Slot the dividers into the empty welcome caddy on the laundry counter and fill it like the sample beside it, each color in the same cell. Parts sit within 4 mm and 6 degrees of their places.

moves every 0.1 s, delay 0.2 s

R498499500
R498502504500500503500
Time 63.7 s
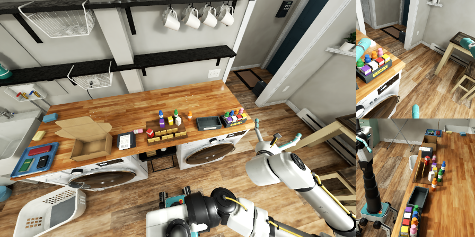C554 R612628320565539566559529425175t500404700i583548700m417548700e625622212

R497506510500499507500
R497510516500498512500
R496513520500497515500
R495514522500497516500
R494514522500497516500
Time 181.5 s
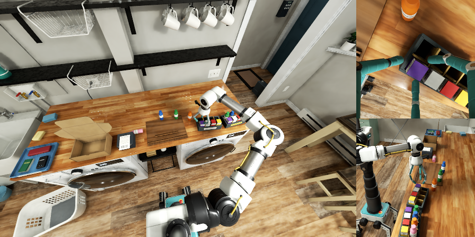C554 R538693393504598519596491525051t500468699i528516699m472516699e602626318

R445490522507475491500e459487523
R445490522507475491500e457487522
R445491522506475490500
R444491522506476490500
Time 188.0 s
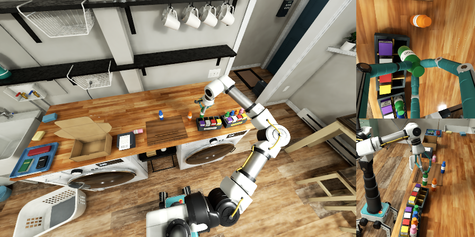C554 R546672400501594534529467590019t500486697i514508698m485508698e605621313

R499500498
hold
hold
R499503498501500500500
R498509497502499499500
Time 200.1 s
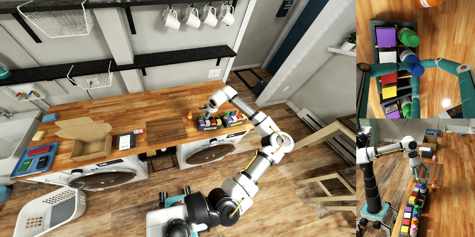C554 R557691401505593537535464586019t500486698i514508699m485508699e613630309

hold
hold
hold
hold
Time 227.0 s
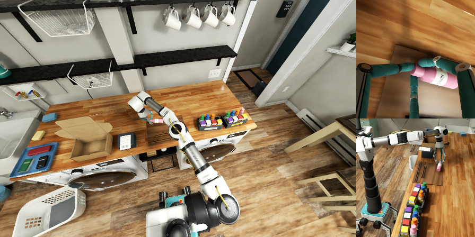C554 R436707402508597521600492501015t500491696i514504698m484506698e502638333

R507448498499500526500
R508448497499501527500
R509449498498501527500i473490489
R511451498498501527500
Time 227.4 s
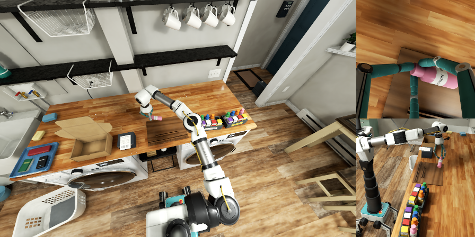C554 R436694402486597521599515501015t500491696i514504698m484506698e523629339

R514453499498500527500
R519456499498500527500t500510497i472490488m528490489
R524460500498500526500
R528469501498500526500
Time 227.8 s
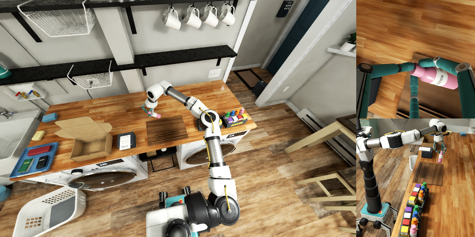C554 R438679401459589520591542500015t500491696i514505698m484506698e543628341

R530481501498500526500
R527496501498500527500
R523511500497499527500
R517523500497499527500
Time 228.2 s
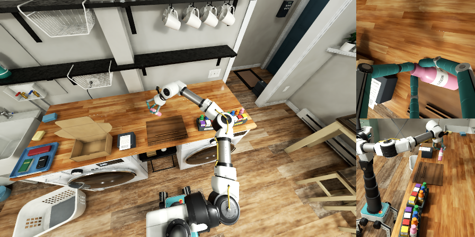C554 R445671402436575518576565498015t500491696i514505698m484506698e563637341

R512532499497499527500
R509537499498499526500
R507539499498500524500t500509497i472491488m529490489
R505537499498500521500
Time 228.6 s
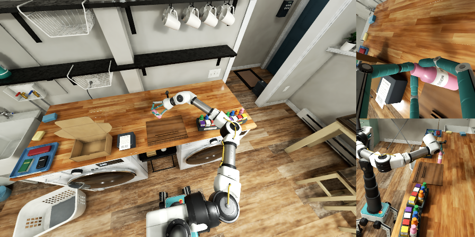C554 R448678402418555515555583497015t500491696i514505698m484506698e577657338

R503532499498500517500
R501524499499500513500
R500516499499500509500
R500509499
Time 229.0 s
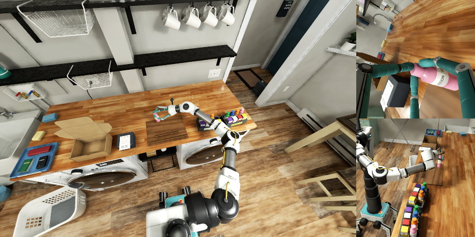C554 R449688402408537514536593495015t500491696i514505698m484507698e581675334

hold
hold
Ri471491488m529491488
hold
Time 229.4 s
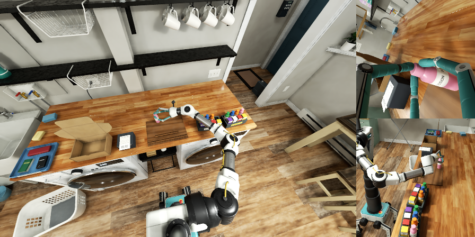C554 R449690402407534514533594495015t500491696i514505698m484507698e581680332

hold
hold
R498499498i470492488
R497499499
Rm530490488
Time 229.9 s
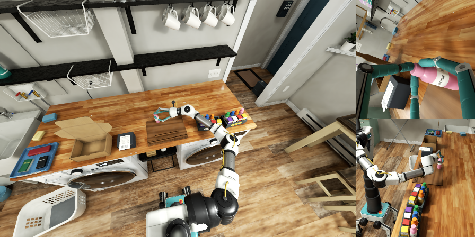C554 R449690402407534514533594495015t500491696i514505698m484507698e581680332

Rt500508497
R498498498
hold
Rm530491488
Ri470492487
hold
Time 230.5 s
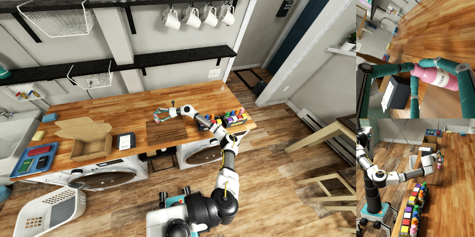C554 R448690402407534514533594495015t500491696i514505698m484507698e581680333

R500501499500500502500
R500504499500500504500t500508498
R501508499499500505500
R500510499499500506500
R500511499t500507497i471493488m529491488
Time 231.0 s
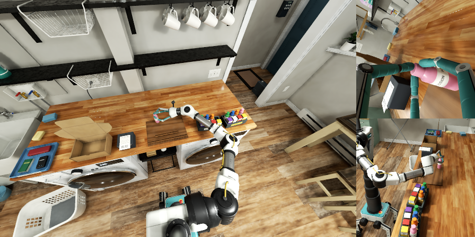C554 R448691402406531514530595494015t500491696i514505698m484507698e581682332

R499510499m528492489
Rt500506498i472493489
Ri471493488
Rt500507498i470492487m531491488
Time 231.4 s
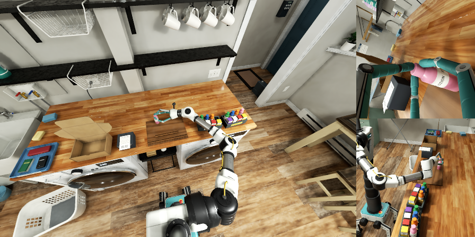C554 R448694403405528514527596494015t500491696i514506698m484507698e580687330

Rm530491488
Ri471493488m529492489
Rt500506498
Rt500505498i479494492m521493492
Rt500502500i492498498m508498498
Rt500499500i501500500m499500500
Rt500499500i501501500m499501500
Rt500498500i501501500m499501500
Rt500498500i501501500m499501500
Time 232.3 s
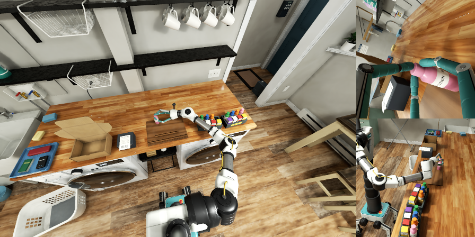C554 R448694403405527514527596494020t500490697i516506699m482508699e580687330

Rt500492501i504504500m496503500
Rt500489501i506506500m494505500
Rt500489502
Rt500493502m499502501
R499498498
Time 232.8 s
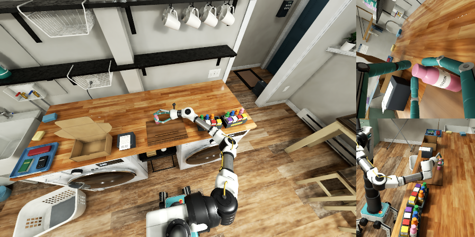C554 R448694403405527514527596494034t500480698i521511699m477512699e580687330

R499493498t500498501
R499486499499500500500m501500500
R499481499497501498500
R499480498493502496500
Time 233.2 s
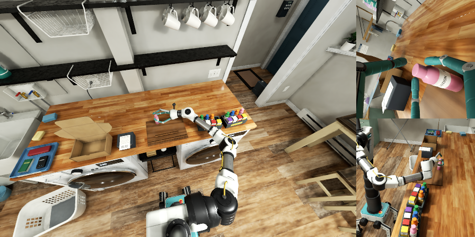C554 R448694403405527514527596493039t500474700i523512699m477513700e580686331

R499482498489505492500
R499485498484507489500e503453512
R498486498482509486500e499448513
R498488499481511485500e495445513
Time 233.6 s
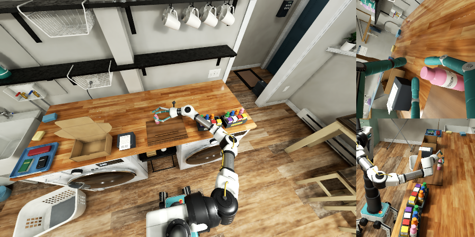C554 R448689403406533514531594486040t500474700i523512699m477513700e581678333

R497488499481512485500e492446511
R497489499481513485500
R497489498481514485500
R497489498481515485500
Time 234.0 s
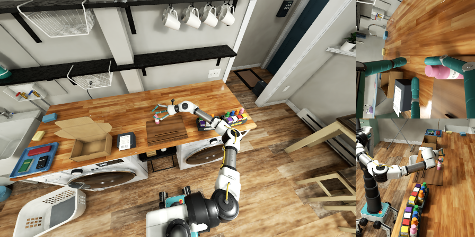C554 R448687403414549515541584464040t500474700i523512699m477513700e579661337

R498490498482516485500
R497490498483517485500
R497491498484518485500
R496492498485518485500
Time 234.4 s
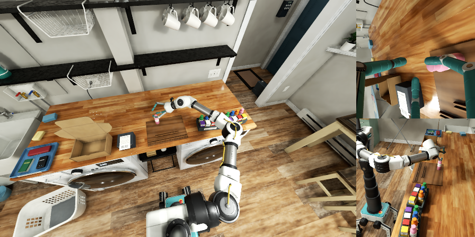C554 R449685403426566517545566440040t500474700i523513699m477513700e574647339

R496493498486519485500
R497494498487519485500
R497495498488520485500
R497496498489519486500
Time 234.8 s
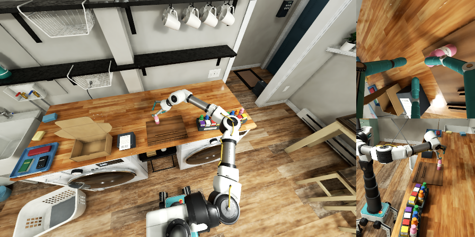C554 R449684402439577518541550424040t500474700i523513699m477513700e565635340

R496498498491517488500
R497499498493514490500
R498500498495511493500
R499500498497508495500
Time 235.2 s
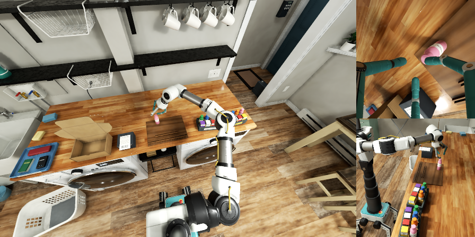C554 R449684402454587519531536412040t500474700i523513699m477513700e556627340

hold
hold
hold
hold
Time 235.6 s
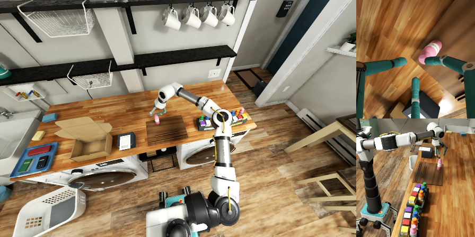C554 R450684402460590519526531408040t500474700i523513699m477513700e553624339

R500503499
R502508499501501500500
R502514499
R502518499
R500520498
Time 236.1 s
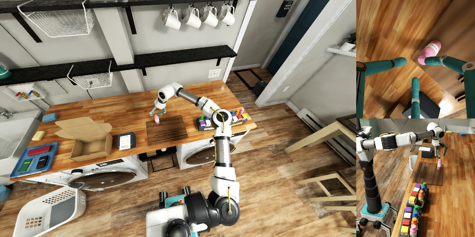C554 R450686403460590520525531408040t500474700i523513699m477513700e554625339

R499521499
R499518499
R499514498
R499509498
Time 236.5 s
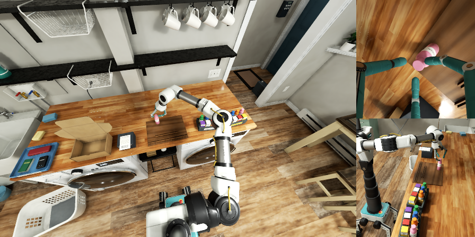C554 R450692403461590520525531408040t500474700i523513699m477513700e554628340

hold
hold
hold
hold
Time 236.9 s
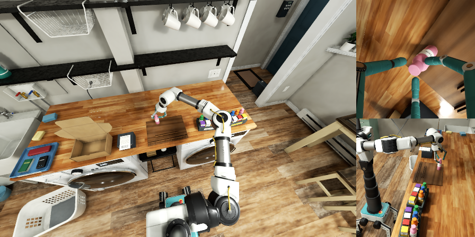C554 R450695403460590520525531408040t500474700i523513699m477513700e555629340

Rt500503500i498500501m503499500
Rt500506500i493497501m507496500
Ri491495500m509495500
Rt500506500i495497500m504497500
Rt500501500m501500500
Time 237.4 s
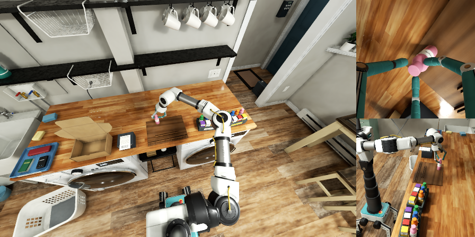C554 R450695403461590520525531408028t500479700i517510700m483510700e555629340

Rt500507498i492495497m508496497
Rt500510496i486492494m515491494
Ri489493496m513491495
R499498499t500510497i490495497m514490495
